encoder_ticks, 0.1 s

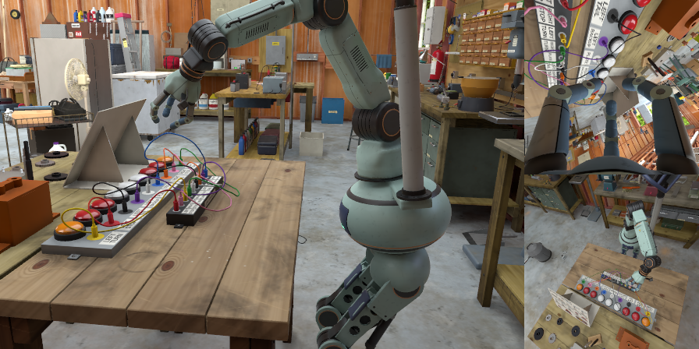R joints -35 21 84 -46 59 66, 562 218 285, 53 -30 -79, 81 -9 58, 36, tips 0 -26 147, 23 13 147, -23 13 147. Torso joints 266. Base. Camera 200 1369 464, 9 -96 -27, -100 -9 1
1650,2285,3000,1525,2718,2800,36,0,-26,147,23,13,147,-23,13,147,266,0,0,2048

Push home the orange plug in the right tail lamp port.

1676,2186,3159,1520,2622,2656,36,0,-26,147,23,13,147,-23,13,147,266,0,0,2048
